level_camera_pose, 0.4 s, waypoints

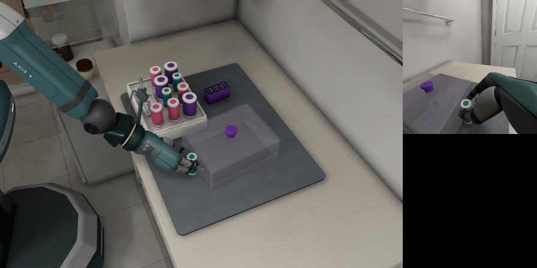R -19 704 533, 60 70 40, 55 0 -83, 12, tips 15 28 125, 15 66 126, 6 44 74. Base. Camera 773, 1 76 65, 100 -1 0
R495676383560570540555500417012t500500500i500500500m500500500 B500500500

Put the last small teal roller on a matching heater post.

R495671383560570539555500416000t501509498i501489497m500500498
